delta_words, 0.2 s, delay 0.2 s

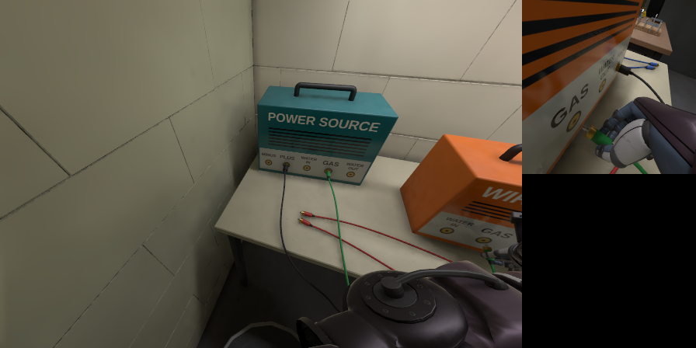R 642 504 197, -3 90 43, 94 17 -31, 10, tips 13 28 104, 20 51 106, 5 52 105, -8 35 47, -18 35 43. Base. Head -28 43. Camera 1360, 0 68 73, 100 0 0

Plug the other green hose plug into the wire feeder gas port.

R right 8 away 18 tipaway 1 cw 1 close 10t502521491i498488496m500491496r500500500l500500500 B500500500
